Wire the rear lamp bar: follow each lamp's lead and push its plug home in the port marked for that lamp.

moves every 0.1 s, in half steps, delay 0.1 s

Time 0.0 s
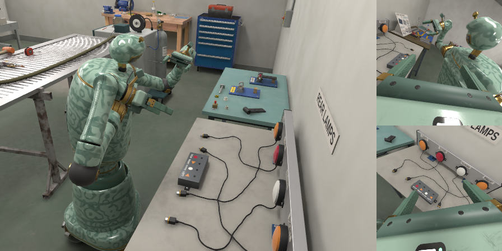C529 R485614475585550518541458419110e424646427 L489610594469507405407477529110e474665671

hold
B501496495
B503486482
R500500496 L500500496 B506473464
B507461449
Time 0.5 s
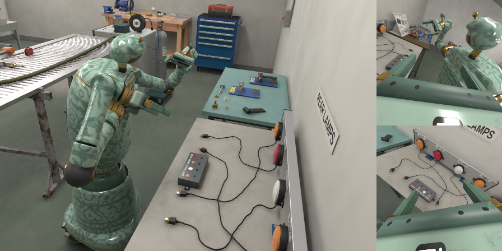C529 R482614469585550514538458418110e421646424 L491610587465506406408477532110e477665666

B508454440
B509451436
B509453438
R498500501 B507458446
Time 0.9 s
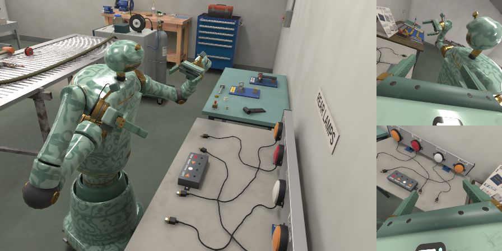C529 R468614433587550499523458412110e401646403 L498610548449507414416477549110e498666631

L497498503 B506468459
B504481475
hold
hold
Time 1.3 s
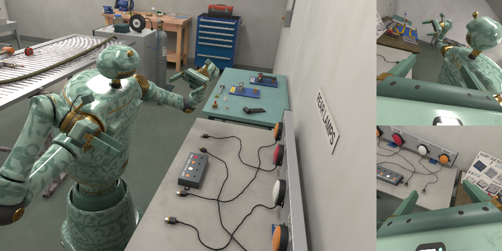C529 R456615413586550490513458410110e384646389 L498610524440507421422477557110e509665603

hold
hold
hold
hold
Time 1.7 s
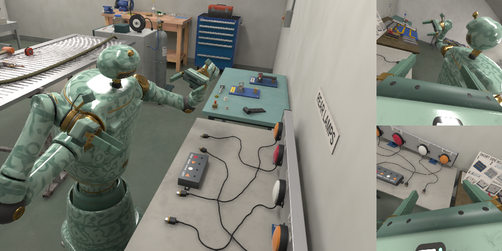C529 R457614414586550490514458410110e384646389 L498610525440507420421477557110e509666603

hold
hold
E501500
E514501
E542502
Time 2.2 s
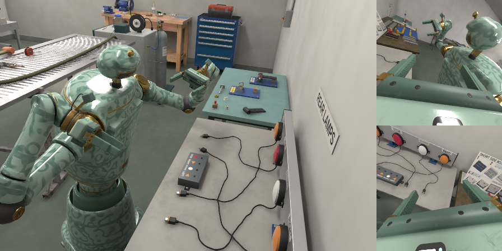C529 R457614414586550490514458410110e384646389 L498610526440507420421477557110e509666603

E573504
E596505
E599506
E581505
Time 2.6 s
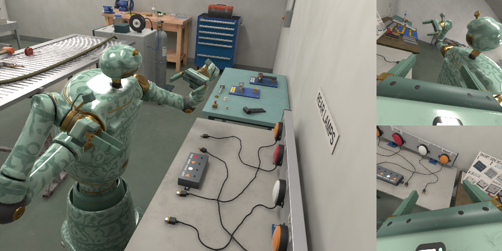C529 R457614414586550490514458410110e384646389 L498610526440507420421477557110e509666603

E549503
hold
hold
hold
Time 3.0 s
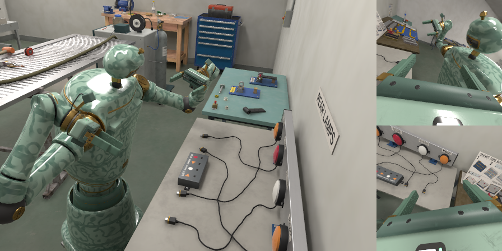C529 R457614414586550490514458410110e384646389 L498610526440507420421477557110e509666603

hold
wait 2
R498498501 L498498501
R496490501e519496493 L496490501e498486507
R496476501e525486491 L496478501e492468515
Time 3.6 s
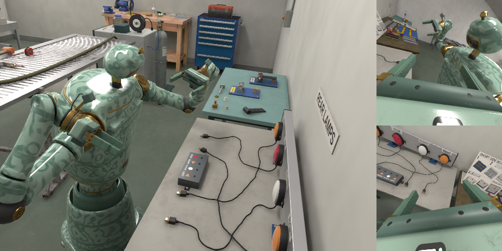C529 R457614414586550490514458410110e384646389 L498609526440507420421477557110e509665603

R496464501499500498500e510470497 L496466501499500498500e488454516
R494458502e496458501 L495456503e487446514
R496450501e494448500 L496448501e490440509
R498450501e494448500 L498448501e489442507
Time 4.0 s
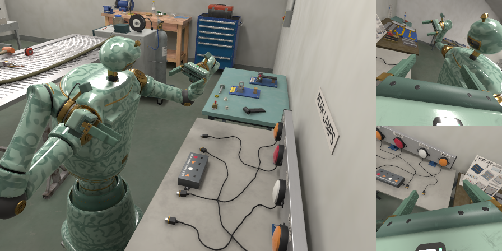C529 R456606414586549490513458410110e386640388 L497601526440507420421478557110e507656606

R498456501e492454502 L500456500e488448508
R498458501e490458503 L500460500e487452506
R500458500e490456503 L500458500e487450506
R500458500e490456503 L500458500e487450506
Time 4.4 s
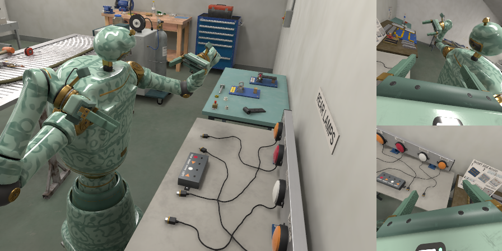C529 R456596414586549490513458410110e385630388 L497591526440507420421477557110e505644607

R498458501e490456503 L500458500e487450506
R498458501e490456503 L500458500e487450506
R500460500e490456503 L500458500e487452506
R500460500e490458503 L500460500e488454503
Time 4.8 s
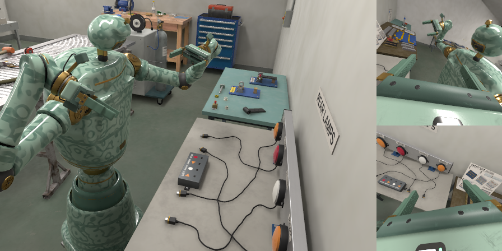C529 R456586414586549490514458410110e382620388 L498582526440507420421477557110e502633608

R500460500e492456502 L501460502e488454503
R500460500e492456502 L500460500e488452503
R501460502e492456502 L500460500e489452505
R500460500e494456502 L500460500e489452505
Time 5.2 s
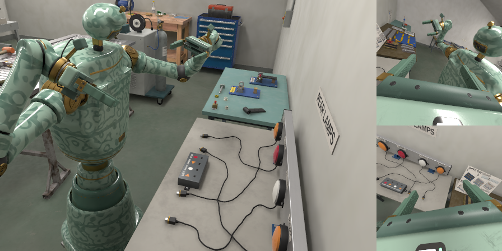C529 R456578414586549490513458410110e381610389 L498573526440507420421477558110e500622609

R502464499e494460502 L502464499e489456505
R502472499500500500500e495470503 L502474499e487462506
R500486500e499482502 L502484499e489474505
R500496500e501494502 L502494499501500502500e495490503
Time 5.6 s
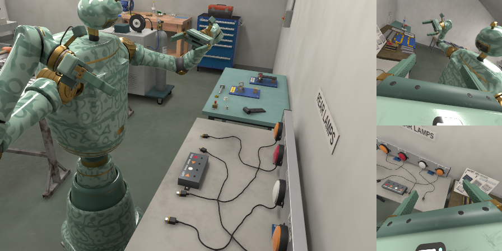C529 R457571414586550490514458410110e379602389 L498566526440507420421477557110e498612610

Re500500500
hold
hold
hold
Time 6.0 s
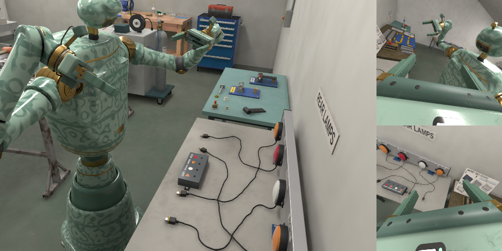C529 R457571414586550490514458410110e379602389 L499567526440507420422476557110e497611610

L498504501499498502460
L498514501496494507460
L499528502493490512460
L499538504491486519485
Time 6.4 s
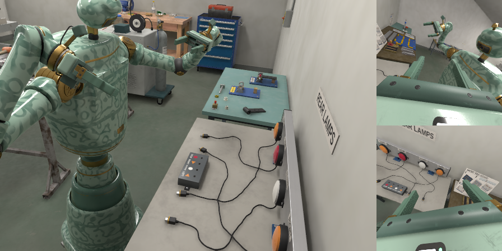C529 R457571414586550490514458410110e379602389 L498569526442503419421475556061e496614611

L501544502490480523500
L504546501492476525500
L506546500494472522500
L508546500494470522500
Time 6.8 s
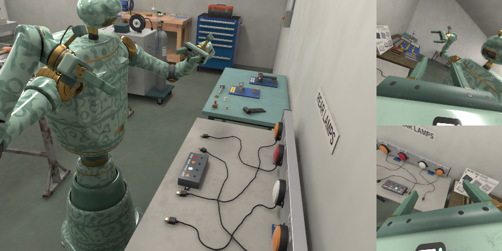C529 R457571414586550490514458410110e379602389 L499579526457488411418464544056e486626617

L511544501495470520500
L513544501497468519500
L513546501497468519500
L513546503496468518500
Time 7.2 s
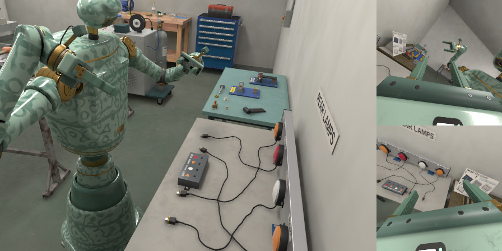C529 R457571414586550490514458410110e379602389 L502589526482481404416452525056e473635625

L517548502498466517500
L519550501498464517500
L519554503500466516500
L519560503500466516500
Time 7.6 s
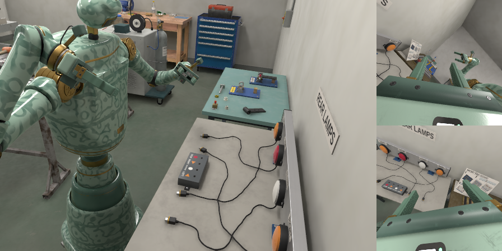C529 R457571414586550490514458410110e379602389 L505599526510478403419441505056e460640631

L521570503502466516500
L524578504504466515500e472482526
L522582504510472514500e497460534
L518584504513478511500e537426544
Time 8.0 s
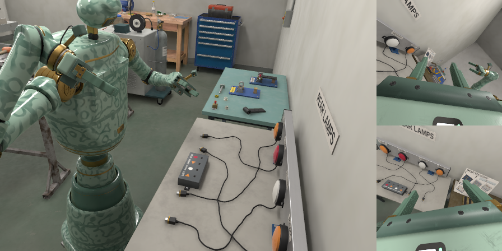C529 R457571414586550490513458410110e379602389 L510615527536483408428432484056e451639636

L516588504519482507500e560412540
L519594507530486504500
L519590507538490504500
L514578507540494504500
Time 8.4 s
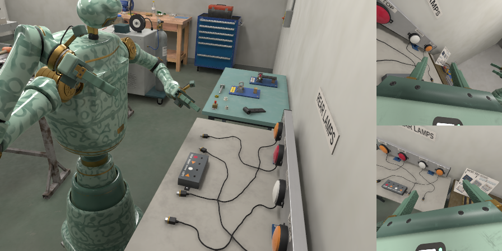C529 R457571414586550490513458410110e379602389 L513634527547501412434434464056e461624643

L512566505540496504500
L509558504539496506500
L509552504539496508500
L509548504538498510500
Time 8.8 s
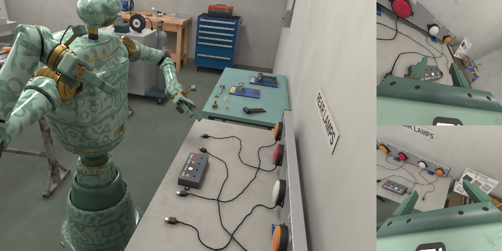C529 R457571414586550490513458410110e379602389 L516648528550527418438445444056e471613641

L509542504538498510500
L509538504539498512500
L509536504537498515500
L509534504537500515500
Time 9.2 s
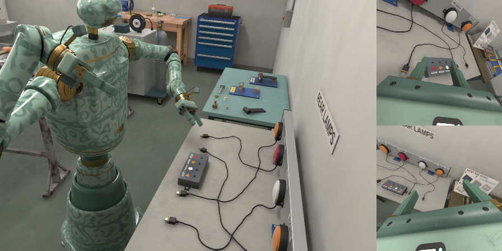C529 R457571414586550490513458410110e379602389 L519658529548553430442459430056e481605636

L510532506535500515500
L510530506536500517500
L510528506536500517500
L509526504534502520500e543454443
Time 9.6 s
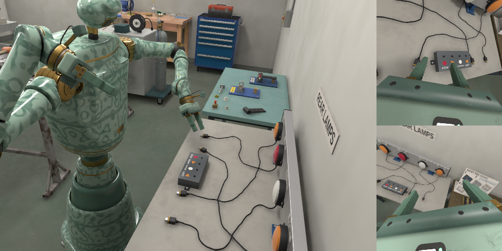C529 R457571414586550490513458410110e379602389 L521665530540575447446473421056e490598628

L509524504532502520500e540452440
L510522506532504520500e534456441
L508524506533504522500e529466440
L508522506531504523500
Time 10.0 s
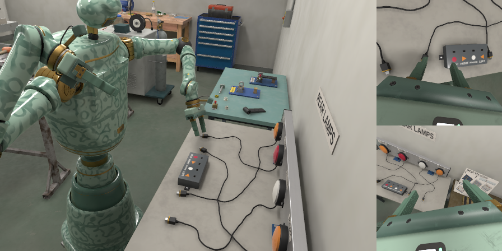C529 R457571414586550490513458410110e379602389 L523671531527590467446485417056e499588615

L508520506531506523500
L508518506531506523500
L507518504529508523500
L505518505528508526500
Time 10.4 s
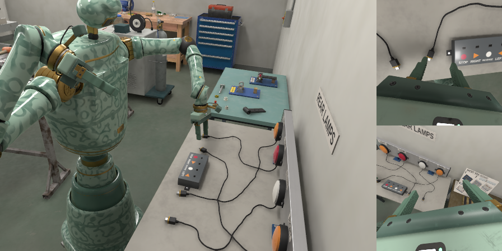C529 R457571414586550490513458410110e379602389 L526675533510599488444496417056e504584602

L506516507526508526500
L507514504526510526500
L507516504524510527500
L507514504521510525500
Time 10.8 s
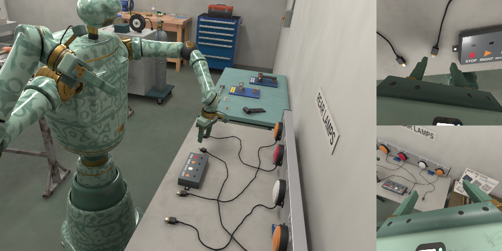C529 R457571414586550490513458410110e379602389 L527679534490599508438500422056e506587588

L505510505518508522500
L505508503515508519500
L504506501512506513500e495530464
L502504501508504508500
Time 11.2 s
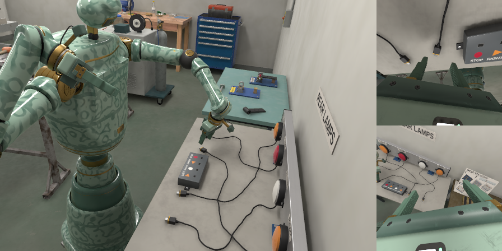C529 R457571414586550490513458410110e379602389 L529682534475594522433500426056e506594576

hold
hold
hold
L501508504
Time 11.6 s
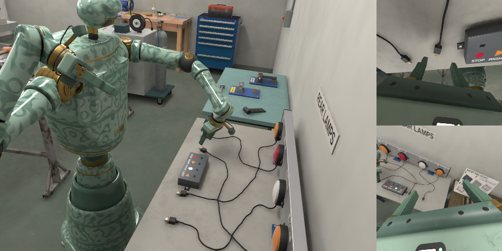C529 R457571414586550490513458410110e379602389 L529682535473593525432500427056e506597573

L502520506
L503536510500502500500
L503548512500504500500
L503548510
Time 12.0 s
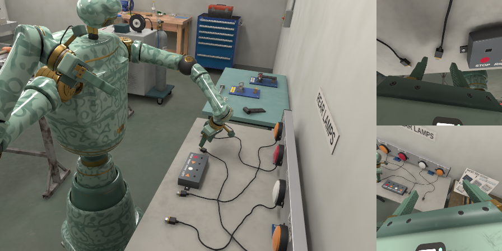C529 R457571414586550490514458410110e379602389 L530688536473593525431500427056e505600572

L502538506
L501526502
L500518500
hold
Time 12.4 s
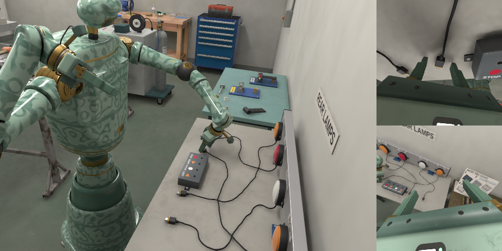C529 R457571414586550490514458410110e379602389 L530696537473593525431500428056e503607570

hold
hold
L500500500500500500460
L500500500500500500460
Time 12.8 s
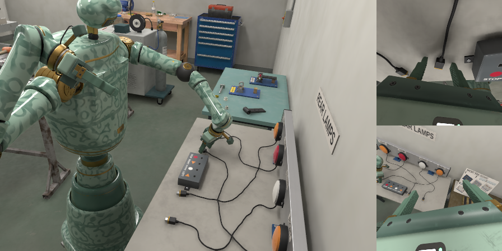C529 R457571414586550490514458410110e379602389 L530696537473593525431500428056e503608570

L498498501500500500460
L498498501500500500479
hold
L500500500
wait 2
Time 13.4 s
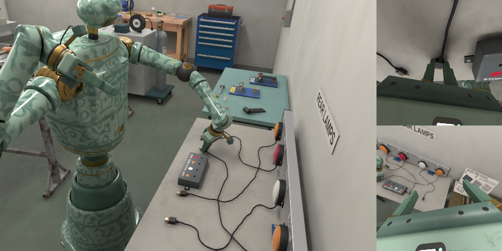C529 R457571414586550490514458410110e379602389 L530696537473593525431500428020e503608570

hold
L500490500499500496500
L502480499496498493500
L501468498492496486500
L500458492488494480500e513442548
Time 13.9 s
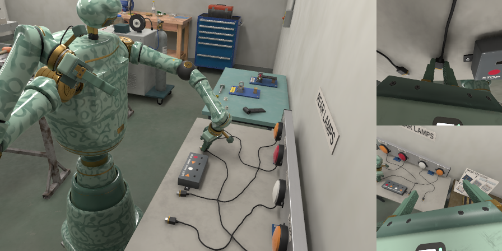C529 R457571414586550490514458410110e379602389 L530694537476594524431501427020e504605572

L498452486485492475500
L498454478484490471500
L495460474483492469500
L495466472482492470500
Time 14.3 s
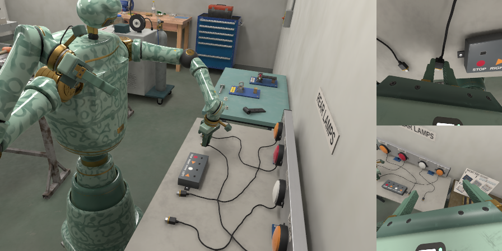C529 R457571414586550490514458410110e379602389 L530685534493599513436506423020e506593583

L496472470481492470500
L496480468483490467500
L496486468483490467500
L496488468483492469500
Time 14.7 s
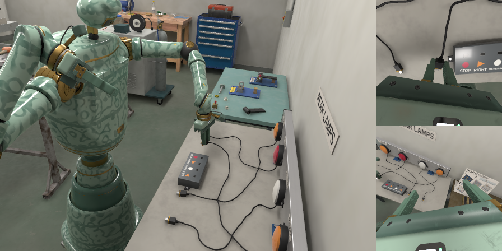C529 R457571414586550490514458410110e379602389 L529679527517599500443510418020e506586588

L494492471482492470500
L494494471481492468500
L496496470483492467500
L496496468483490467500
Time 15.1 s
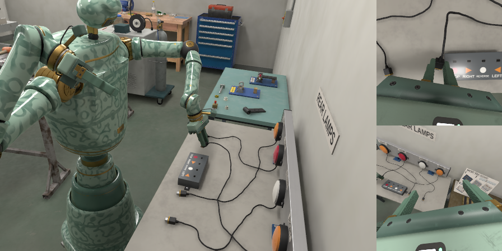C529 R457571414586550490514458410110e379602389 L528677520539591489451510413020e506587587

L494496469481490468500
L494498469481492468500
L494498469483492467500
L494496469483492467500
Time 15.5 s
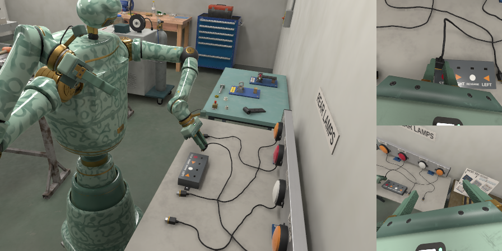C529 R457571414586550490514458410110e379602389 L527676513560577480459509409020e506594583

L492496469481492468500
L492496471481490468500
L493496473483492469500
L491496475486492471500
